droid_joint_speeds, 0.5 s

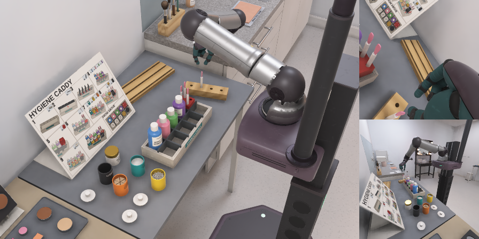R joints 9 77 -64 90 110 89 -129, 488 -294 181, 6 4 -100, 88 47 7, 7, tips 15 31 124, 15 63 126, 6 43 74, -10 40 66, -21 39 60. Torso joints 817. Base. Camera -170 1067 1357, 35 -61 -71, -87 -49 0

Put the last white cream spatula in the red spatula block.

[0.05, 0.05, 0.03, -0.08, -0.01, 0.00, -0.03, 0.92, 0.000, 0.000, 0.000, 0.000, 0.000, 0.000, 0.000, 0.000, 0.000, 0.000, 0.000, 0.000, 0.000, 0.000, 0.000, 0.000, 0.000, 0.000, 0.000]
